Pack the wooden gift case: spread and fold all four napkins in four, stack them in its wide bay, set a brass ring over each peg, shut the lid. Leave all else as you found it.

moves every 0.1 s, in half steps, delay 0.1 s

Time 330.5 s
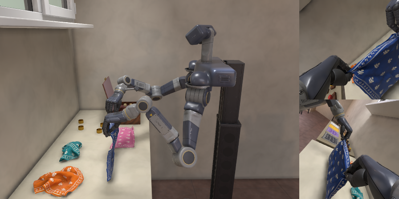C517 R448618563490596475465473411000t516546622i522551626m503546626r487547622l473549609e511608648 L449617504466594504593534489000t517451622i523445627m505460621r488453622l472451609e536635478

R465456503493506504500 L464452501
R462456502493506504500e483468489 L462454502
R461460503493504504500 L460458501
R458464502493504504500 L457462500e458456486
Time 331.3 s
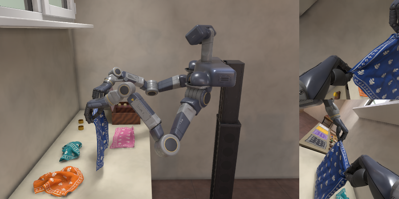C517 R428603563484593466459463417000t516546622i522551626m503546626r487547622l473549609e504597639 L429602503467594504593534489000t517451622i523445627m505460621r488453622l472451609e517618473

R452502503497502504500 L451498501
R458502502496502502500 L457498500
R469500501 L469498501
R480500501499502503500 L480498501
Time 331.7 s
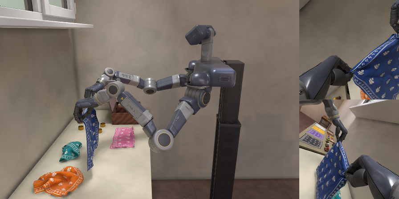C517 R417604563483592464459460418000t516546622i522551626m503546626r487547622l473549609e501591631 L418602503467594504594534489000t517451622i523445627m505460621r488453622l472451609e512615475

L492496502
hold
hold
hold
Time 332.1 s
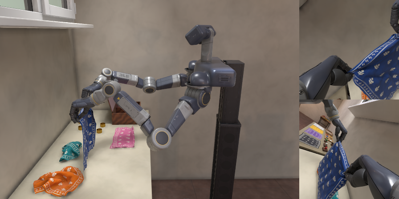C517 R415604563481591464459459419000t516546622i522551626m503546626r487547622l473549609e501591631 L416602503466594504593534489000t517451622i523445627m505460621r488453622l472451609e512614475

hold
hold
L503498501
R504498503
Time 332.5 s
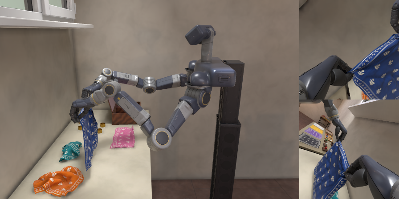C517 R415604563481591464459459418000t516546622i522551626m503546626r487547622l473549609e501591631 L416602503466594504593534489000t517451622i523445627m505460621r488453622l472451609e512614475

hold
R504498503
hold
hold
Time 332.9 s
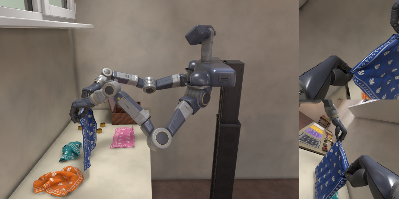C517 R415604563481591464459459418000t516546622i522551626m503546626r487547622l473549609e501591630 L416602503466594504593534489000t517451622i523445627m505460621r488453622l472451609e512614475

hold
hold
hold
hold
